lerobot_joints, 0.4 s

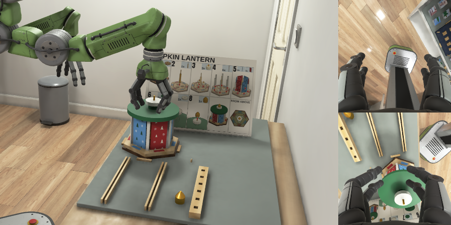R joints 33 -20 90 44 117 151 -46, 423 -416 203, 0 1 -100, -65 76 0, 54, tips 18 -35 146, 18 35 146, -18 35 146, -18 -35 146. L joints -6 -50 72 89 122 146 -131, 345 171 124, 0 0 -100, 20 -98 0, 126, tips 18 74 147, 18 -74 147, -18 -74 147, -18 74 147. Torso joints 740. Base. Camera -129 -1457 657, 48 80 -37, 87 -49 7
{"right_j1.pos": 32.6, "right_j2.pos": -19.9, "right_j3.pos": 90.0, "right_j4.pos": 43.7, "right_j5.pos": 117.5, "right_j6.pos": 151.2, "right_j7.pos": -45.9, "right_grip.pos": 43, "right_thumb_x.pos": 18.5, "right_thumb_y.pos": -34.9, "right_thumb_z.pos": 146.3, "right_index_x.pos": 18.4, "right_index_y.pos": 34.8, "right_index_z.pos": 146.2, "right_middle_x.pos": -18.4, "right_middle_y.pos": 34.8, "right_middle_z.pos": 146.2, "right_ring_x.pos": -18.4, "right_ring_y.pos": -35.2, "right_ring_z.pos": 146.4, "left_j1.pos": -5.6, "left_j2.pos": -49.9, "left_j3.pos": 72.3, "left_j4.pos": 89.2, "left_j5.pos": 121.8, "left_j6.pos": 145.6, "left_j7.pos": -131.1, "left_grip.pos": 100, "left_thumb_x.pos": 18.4, "left_thumb_y.pos": 74.0, "left_thumb_z.pos": 146.6, "left_index_x.pos": 18.4, "left_index_y.pos": -74.1, "left_index_z.pos": 146.5, "left_middle_x.pos": -18.4, "left_middle_y.pos": -74.1, "left_middle_z.pos": 146.5, "left_ring_x.pos": -18.4, "left_ring_y.pos": 74.1, "left_ring_z.pos": 146.5, "t1.pos": 740.1, "forward.pos": 0.0, "left.pos": 0.0, "turn_left.pos": 0.0}

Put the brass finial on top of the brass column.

{"right_j1.pos": 46.4, "right_j2.pos": -4.6, "right_j3.pos": 79.3, "right_j4.pos": 30.1, "right_j5.pos": 131.5, "right_j6.pos": 132.2, "right_j7.pos": -89.7, "right_grip.pos": 43, "right_thumb_x.pos": 18.5, "right_thumb_y.pos": -35.1, "right_thumb_z.pos": 146.3, "right_index_x.pos": 18.4, "right_index_y.pos": 35.1, "right_index_z.pos": 146.3, "right_middle_x.pos": -18.4, "right_middle_y.pos": 35.3, "right_middle_z.pos": 146.2, "right_ring_x.pos": -18.4, "right_ring_y.pos": -35.5, "right_ring_z.pos": 146.4, "left_j1.pos": -5.7, "left_j2.pos": -49.9, "left_j3.pos": 72.1, "left_j4.pos": 89.3, "left_j5.pos": 121.9, "left_j6.pos": 145.4, "left_j7.pos": -131.0, "left_grip.pos": 100, "left_thumb_x.pos": 18.4, "left_thumb_y.pos": 74.0, "left_thumb_z.pos": 146.6, "left_index_x.pos": 18.4, "left_index_y.pos": -74.1, "left_index_z.pos": 146.5, "left_middle_x.pos": -18.4, "left_middle_y.pos": -74.1, "left_middle_z.pos": 146.5, "left_ring_x.pos": -18.4, "left_ring_y.pos": 74.1, "left_ring_z.pos": 146.5, "t1.pos": 740.5, "forward.pos": -0.1, "left.pos": 0.0, "turn_left.pos": 0.0}
